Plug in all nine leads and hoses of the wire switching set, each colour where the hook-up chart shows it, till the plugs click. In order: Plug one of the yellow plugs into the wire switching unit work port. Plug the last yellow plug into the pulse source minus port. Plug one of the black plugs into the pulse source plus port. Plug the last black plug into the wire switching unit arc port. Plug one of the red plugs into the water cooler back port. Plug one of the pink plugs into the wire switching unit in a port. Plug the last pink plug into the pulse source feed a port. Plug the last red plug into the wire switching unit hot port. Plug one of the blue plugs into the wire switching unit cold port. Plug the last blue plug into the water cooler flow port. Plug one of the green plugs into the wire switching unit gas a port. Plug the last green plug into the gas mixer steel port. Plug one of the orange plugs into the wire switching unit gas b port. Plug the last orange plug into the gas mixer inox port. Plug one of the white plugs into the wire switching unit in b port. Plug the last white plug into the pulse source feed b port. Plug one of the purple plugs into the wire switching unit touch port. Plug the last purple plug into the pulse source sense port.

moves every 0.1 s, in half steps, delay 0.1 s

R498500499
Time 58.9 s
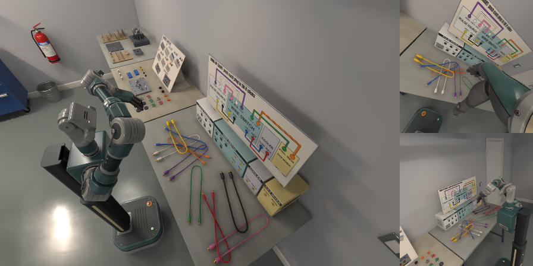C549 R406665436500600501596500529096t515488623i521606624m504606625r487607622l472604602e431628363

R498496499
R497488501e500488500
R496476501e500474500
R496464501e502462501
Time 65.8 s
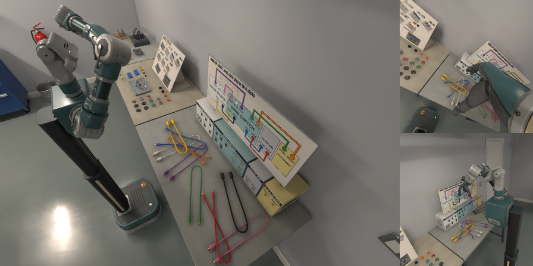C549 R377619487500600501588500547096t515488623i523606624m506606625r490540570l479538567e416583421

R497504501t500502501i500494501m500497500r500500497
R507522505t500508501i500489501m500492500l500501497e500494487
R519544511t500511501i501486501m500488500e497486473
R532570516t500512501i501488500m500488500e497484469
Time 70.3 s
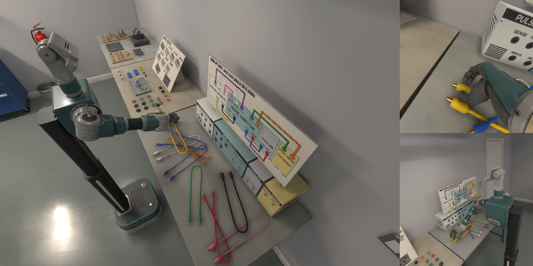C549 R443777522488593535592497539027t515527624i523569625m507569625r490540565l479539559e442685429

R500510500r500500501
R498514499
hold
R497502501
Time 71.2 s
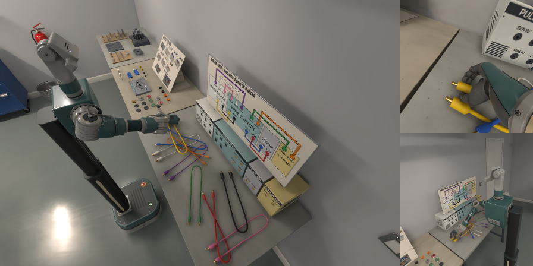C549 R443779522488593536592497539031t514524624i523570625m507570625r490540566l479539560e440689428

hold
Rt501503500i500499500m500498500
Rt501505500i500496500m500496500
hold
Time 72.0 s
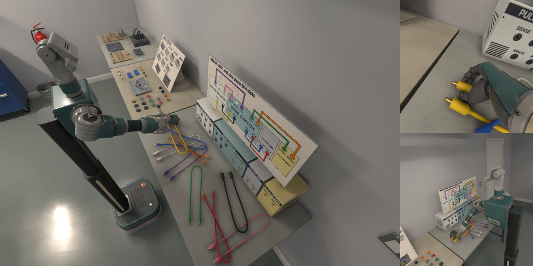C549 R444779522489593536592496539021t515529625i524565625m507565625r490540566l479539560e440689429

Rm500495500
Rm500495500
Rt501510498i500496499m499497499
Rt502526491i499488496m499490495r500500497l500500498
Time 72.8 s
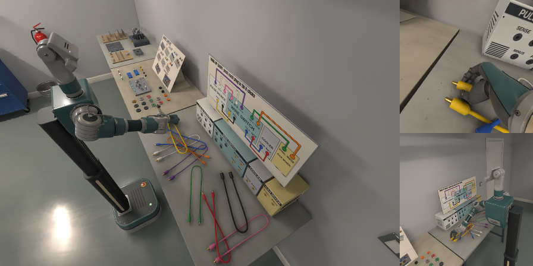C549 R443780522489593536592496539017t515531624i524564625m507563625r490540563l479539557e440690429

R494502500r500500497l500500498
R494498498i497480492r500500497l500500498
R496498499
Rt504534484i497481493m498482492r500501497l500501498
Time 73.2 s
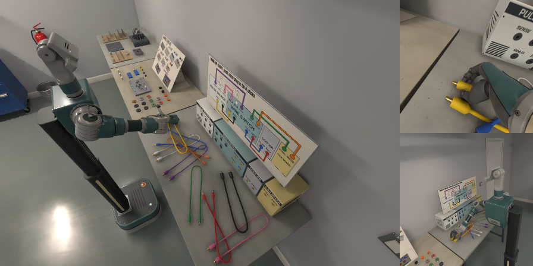C549 R443780522488593536592497539017t515532624i524564625m507563625r490540559l479540554e440689428

Rt503527489i498485495m499486494l500501498
Rt503526489i498486495
Rr500501499l500501499
hold
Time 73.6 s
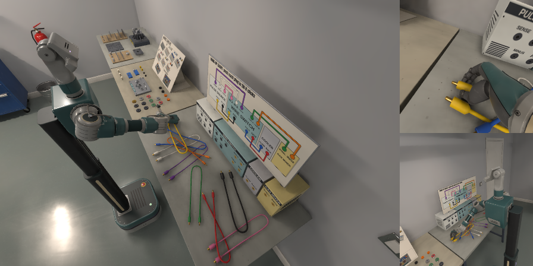C549 R443779522488593536592497539017t515531624i523564625m507563625r490541557l478541552e440689428

R502488494
R511470487r499502499
R528452470
R544444452
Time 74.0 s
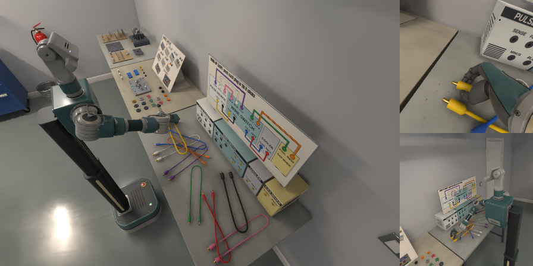C549 R445775520488593536592497539017t515531624i523564625m507563625r490543556l478542551e442687427

R559446439t503529488i498485495m499486493
R566454433t503533486i498483494m499484492
R570466428t504536483i498481493m499482491
R572476427t504538482m498481491
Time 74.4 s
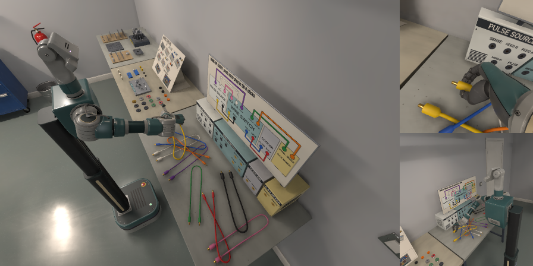C549 R458765507489593536592496539017t515531624i523563625m507563625r490543556l478542551e453678414

R572484427
R572488427t505538482e520470435
R575492426t505531486i497484494m500484492l500500499e514482433
R575496426t504527490i497487496m501487494e508496428
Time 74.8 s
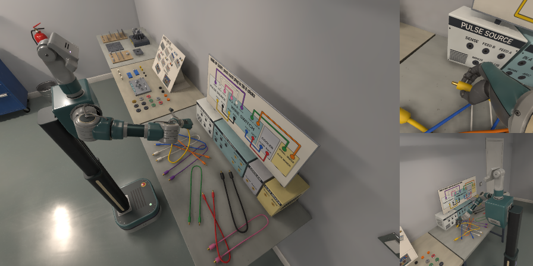C549 R474762491488593536592497539017t514531624i524563625m505562625r490543556l478542551e458671399

R575502426t504529488i498486495m501486493e500508425
R572504427t504533485i498483494m500484492l501500500e496512432
R570510422t504536483i498481493m499482491e493512438
R564510419t504538481i497480492e492512441
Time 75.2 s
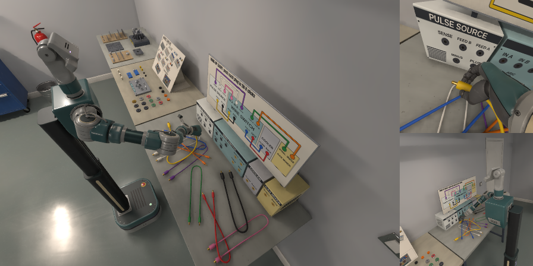C549 R490762475488593536592497539017t516531624i524563625m508562625r490543556l478542550e459672383

R553510422500506500500
R536508428499514504500
R518504445500526506500
R508502467498536510500
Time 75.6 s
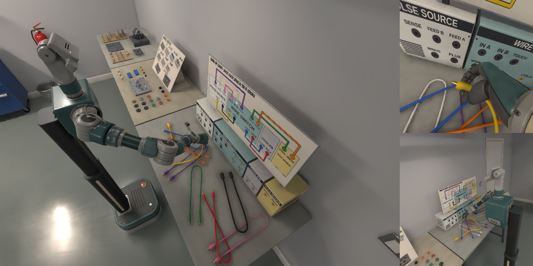C549 R500765459489592536595499532017t516531624i525563625m508562625r490543556l478542550e457673372

R503502482500540513500
R502500488500542513500
R502502490502542511500
R501502492502542511500e500508513
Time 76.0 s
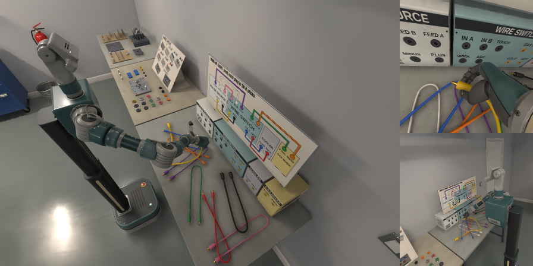C549 R502765455492591540600507502017t516531624i525563625m508562625r490543556l478542550e456675369

R501502492502544511500e503500516
R504500495505544510500e503504520
R503504497505542510500
R503504497505542510500
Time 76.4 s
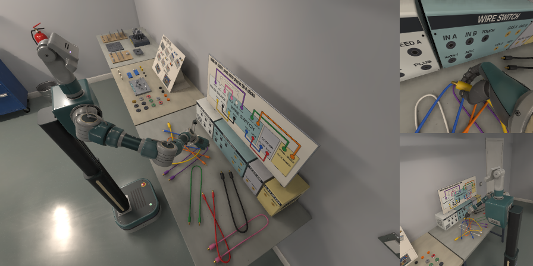C549 R504766453499590544594516471017t516531624i525563625m508562625r490543556l478542550e456676372

R503502499507542509500
R504504500507542509500
R504506500507542509500
R507504505510544508500
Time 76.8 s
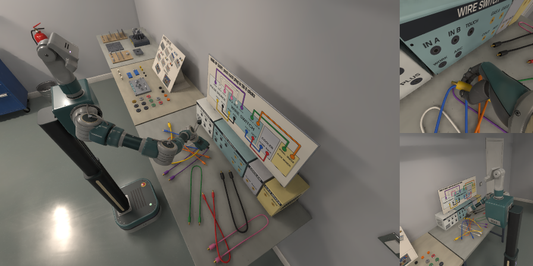C549 R505767453507587548580525445017t516531624i525563625m508562625r490543556l478542550e456679375

R509506505511544506500
R508506507511542506500
R515508512509540504500
R523510517509538504500
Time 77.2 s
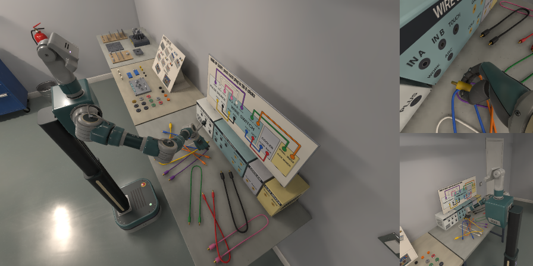C549 R508768454518584551557533425017t516531624i525563625m508562625r490543556l478542550e455683381

R530512524507526503500
R531508526504512501500
R524504522
R513500511
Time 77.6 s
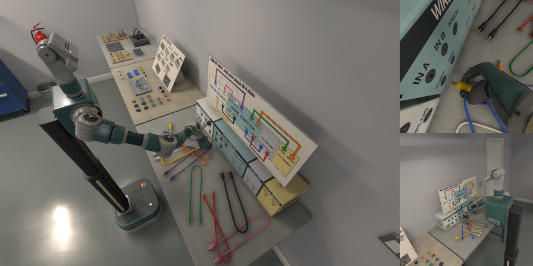C549 R515771459525582552544538418017t515531624i525563625m508563625r490543556l478542550e454687391

hold
hold
Rt506538481m497481490
R497498501
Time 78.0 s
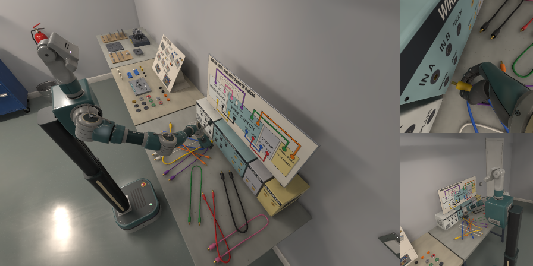C549 R517771460525582552544538419017t515531624i525563625m508563625r490543556l478542550e453687393

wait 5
R496498500
hold
hold
hold
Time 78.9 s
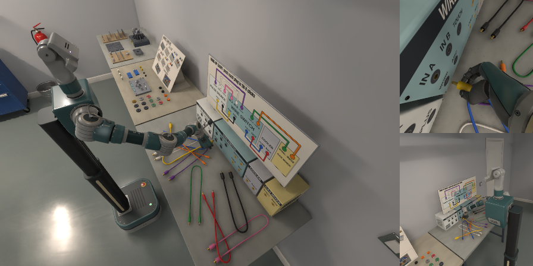C549 R516771460525582551544538419016t515531624i525563625m506562625r490543556l478542550e453687393

R504498506499500502500
R513498511497498503500
R508496512497498503500
hold
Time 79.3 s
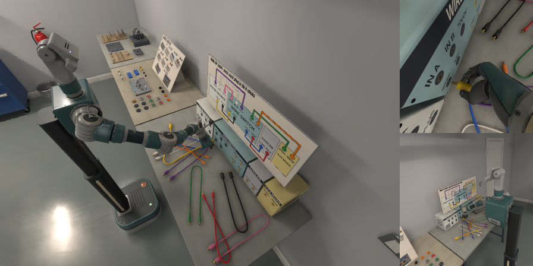C549 R518771461524583551544537418016t515531624i525563625m506562625r490543556l478542550e453687396

Rt506537482i496479492m500482491
hold
R498498499
hold
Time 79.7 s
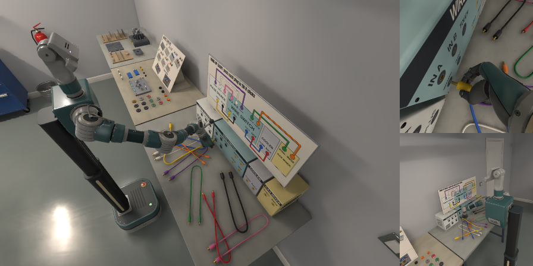C549 R518771462523583550544537418017t516531624i524563625m508562625r490543556l478542550e453687397

hold
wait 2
R497498501
R501498503
R504498506
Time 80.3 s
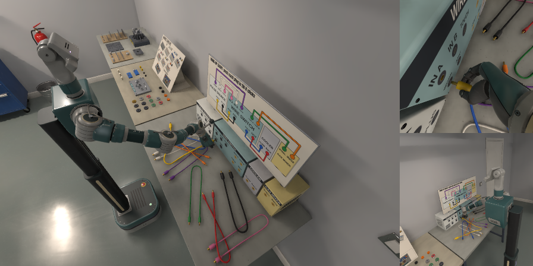C549 R519771462523583550544537418017t516531624i524563625m508562625r490543556l478542550e453687397

R506498507
R506498507
R507496505
R506496507
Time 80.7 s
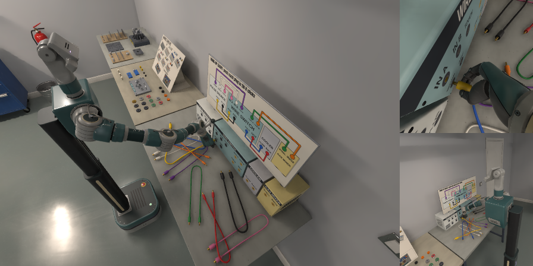C549 R521771463523583550544537418017t516531624i524563625m508562625r490543556l478542550e452687400

R506496507
R504496506
hold
hold
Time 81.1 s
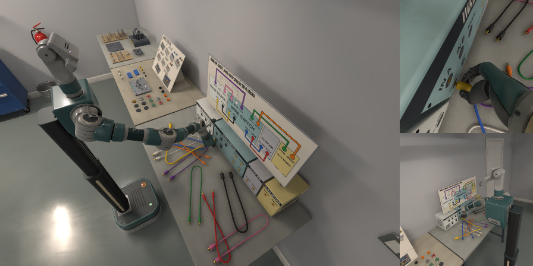C549 R522771463523583550544537418017t516531624i524563625m508562625r490543556l478542550e452687402

hold
R499496502
R504496506
R508496507
R510496508
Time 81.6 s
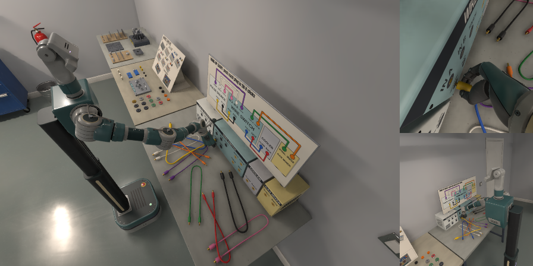C549 R522771464523583550544537418017t515531624i524563625m508562625r490543556l478542550e452687403

R511496511
R515496512
R517496513
R515496512
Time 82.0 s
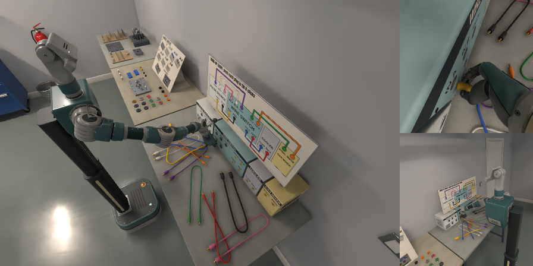C549 R524772464523584550544537418016t514531624i524562625m508562625r490543556l478542550e451687406

Rt506539481i497482493
hold
R511496511
hold
R509496510t506530488i499486495m498486494
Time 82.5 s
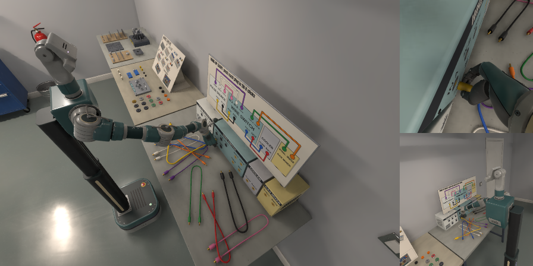C549 R524771464523584550543537418016t512531624i523562625m508562625r490543556l478542550e450688409

R500496504t502511497i500495499m499495498
R493498497t500499500i500501500m501500500
R493498497t500499500m501501500
R492498499t500499500i499502500m500502500
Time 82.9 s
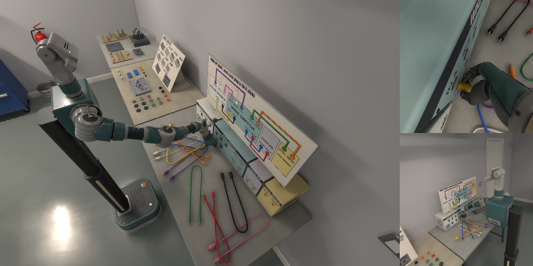C549 R524772464523583550544537418020t512528624i523564625m508563625r490543556l478542550e451687406

Rt500499500i500502500m500502500
R492494499t500494500i500506500m500505500r500499501l500499501
R489482496t501492500i500510500m499508500r500499502l500499503
R481466489t502498500i500504500m499503500r500498506l500499503
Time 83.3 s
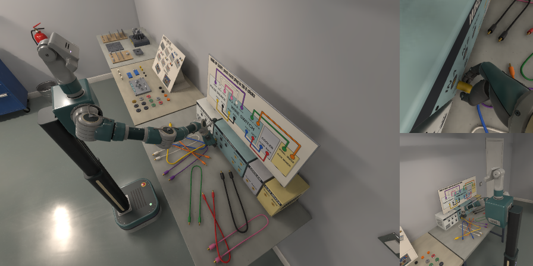C549 R523771464523583550544537418028t512525624i523568625m508568625r490543556l478541551e452687404

R465448480t502496500i501505500m499505500r500499504l501498505
R449438472t502498500i501501500r501497504l501499503
R430440463r501498504
R417450458l500500502
